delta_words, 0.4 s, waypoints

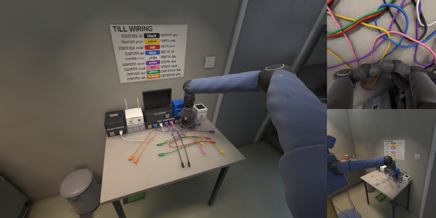R 183 693 813, 2 100 4, -91 0 41, 0, tips 0 -11 159, 15 7 160, -15 7 160. Base. Head -17 32. Camera 1500, 0 54 84, 100 0 0

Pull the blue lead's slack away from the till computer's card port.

R down 1t500507497i500492498m500493498 B500500500
